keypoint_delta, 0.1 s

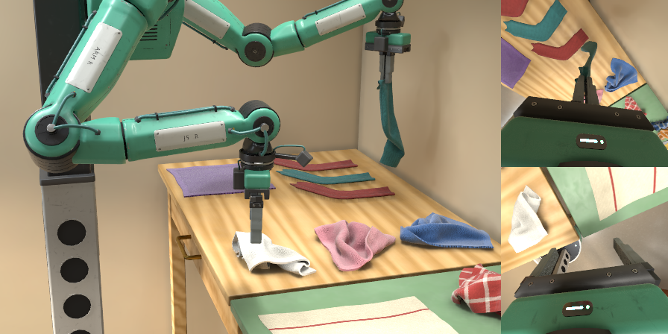R 10 537 1339, -2 100 0, 1 0 -100, 110. L 362 358 1942, 1 100 -1, 77 -1 -64, 3. Base. Camera 846, 0 30 95, 100 0 0

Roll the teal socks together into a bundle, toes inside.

L496495533504500497497500502 B500500500
